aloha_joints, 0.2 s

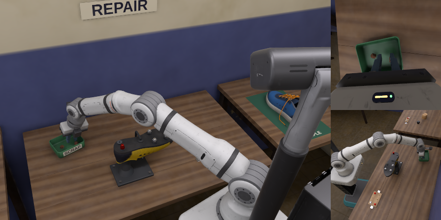R joints -24 67 53 0 41 -155, 787 316 42, 29 13 -95, 0 -99 -13, 23. Torso joints 497. Base. Camera -260 609 1057, 61 -48 -63, -58 -81 6
[-0.411, 1.172, 0.926, -0.001, 0.719, -2.706, 0.21, 0.497, 0.000, 0.000, 0.000]

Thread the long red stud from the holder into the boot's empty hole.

[-0.410, 1.125, 0.937, 0.000, 0.755, -2.708, 0.21, 0.497, 0.000, 0.000, 0.000]
